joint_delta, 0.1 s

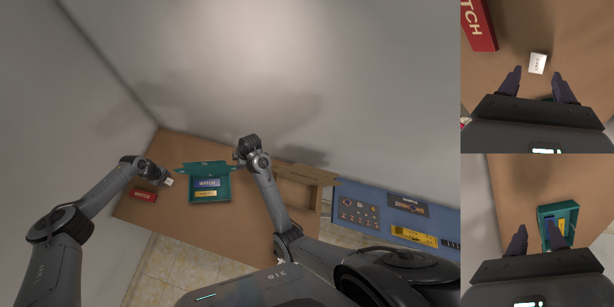R joints 1 -9 -8 104 -5 -105 -67, 432 -112 236, 1 14 -99, -98 18 1, 42. L joints 53 34 -91 57 -54 -13 -20, 489 310 74, 0 0 -100, 77 -64 0, 62. Torso joints 661. Base. Camera 214 -13 969, 35 -9 -93, -24 -97 0

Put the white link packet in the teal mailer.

R499500501501500499499500 L486476494454522512482500 B500500500
